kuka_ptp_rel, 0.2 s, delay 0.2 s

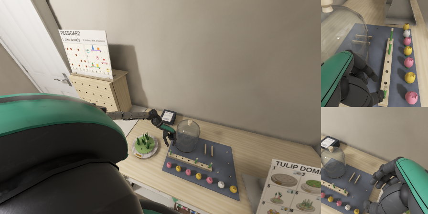R joints 54 65 -34 118 -87 74 -151, 421 -161 480, -18 38 -91, 91 42 -1, 30, tips 15 24 125, 21 69 126, 4 70 125, -12 70 122, -28 72 109. L joints 30 59 -58 72 -53 56 130, 394 270 112, -38 -45 -81, -76 65 0, 8, tips 15 -30 124, 16 -63 126, 6 -43 74, -9 -40 66, -21 -39 59. Torso joints 424. Base. Head 42 38. Camera 66 58 716, 58 53 -62, 67 -74 0

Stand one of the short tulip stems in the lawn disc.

R: GRIP(30.0)
L: PTP_REL {A1 -0.66, A2 -0.78, A3 -0.25, A4 -0.34, A5 -0.07, A6 -0.87, A7 -0.60}
